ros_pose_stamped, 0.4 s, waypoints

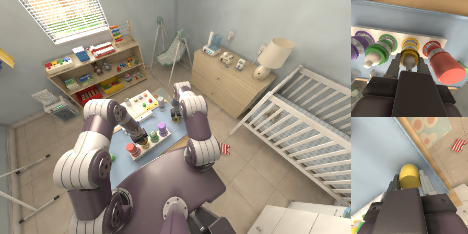R 464 -313 39, 0 0 -100, -37 -93 -1, 52. L 373 17 140, 2 -1 -100, -8 100 -1, 46. Base. Camera -2 -38 940, 46 -26 -85, -50 -87 0
right_pose: {position: {x: 0.4638, y: -0.3133, z: 0.0394}, orientation: {x: -0.982, y: 0.191, z: -0.001, w: 0.003}}
right_gripper: {position: 0.0522}
left_pose: {position: {x: 0.3729, y: 0.0171, z: 0.1403}, orientation: {x: -0.041, y: 0.999, z: -0.005, w: 0.009}}
left_gripper: {position: 0.0463}
base: {forward: 0.0000, left: 0.0000, turn_left: 0.000}

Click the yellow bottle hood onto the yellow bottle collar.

right_pose: {position: {x: 0.4644, y: -0.3133, z: 0.0393}, orientation: {x: -0.982, y: 0.191, z: 0.000, w: 0.002}}
right_gripper: {position: 0.0502}
left_pose: {position: {x: 0.3704, y: 0.0185, z: 0.1243}, orientation: {x: -0.002, y: 1.000, z: -0.001, w: 0.005}}
left_gripper: {position: 0.0364}
base: {forward: -0.0002, left: 0.0001, turn_left: 0.000}
